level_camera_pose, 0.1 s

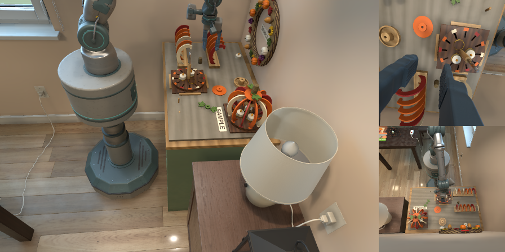R 126 693 1077, 2 100 3, -100 1 8, 43. Base. Camera 1755, 5 77 63, 100 -6 0
R531673519502600503400501508043 B500500500

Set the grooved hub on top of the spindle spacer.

R544681520504600505403503526043
